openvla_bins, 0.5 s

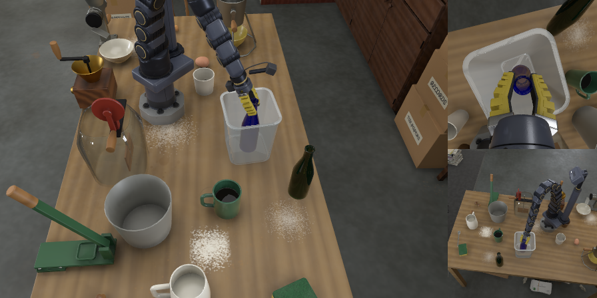R 85 -126 1036, 42 67 61, -27 73 -62, 23. Camera 915, 0 -64 -77

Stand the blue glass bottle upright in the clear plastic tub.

128 136 136 128 128 128 15
